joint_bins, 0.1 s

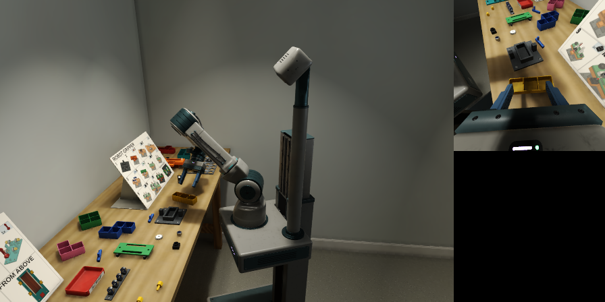R joints 25 44 -63 119 62 98 9, 291 -287 86, 48 56 -67, 76 -65 0, 68. Torso joints 479. Base. Camera 416 1083 771, -22 -91 -35, -97 24 -2

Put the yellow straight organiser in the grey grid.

125 130 131 132 133 124 127 157 128 128 128 128
